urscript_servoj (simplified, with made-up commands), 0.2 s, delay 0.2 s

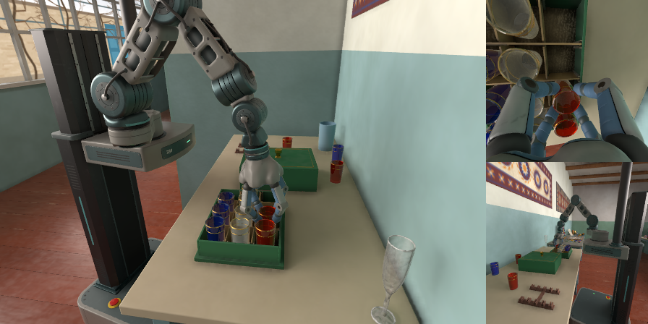R joints 57 -60 34 118 -1 18 36, 538 -110 85, 17 3 -99, 84 -53 13, 42, tips 0 -31 157, 29 0 157, 0 29 157, -32 0 157. Torso joints 565. Base. Camera 708 -690 481, -35 85 -39, 93 37 -2
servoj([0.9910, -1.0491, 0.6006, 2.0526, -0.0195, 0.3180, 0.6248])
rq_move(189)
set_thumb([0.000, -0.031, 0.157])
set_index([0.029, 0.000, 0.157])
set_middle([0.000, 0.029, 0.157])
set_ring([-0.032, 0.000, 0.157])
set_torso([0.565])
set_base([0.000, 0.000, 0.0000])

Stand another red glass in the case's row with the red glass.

servoj([0.9918, -1.0500, 0.6023, 2.0544, -0.0194, 0.3153, 0.6248])
rq_move(158)
set_thumb([0.000, -0.040, 0.157])
set_index([0.041, 0.000, 0.157])
set_middle([0.000, 0.041, 0.157])
set_ring([-0.040, 0.000, 0.157])
set_base([0.000, 0.000, 0.0001])
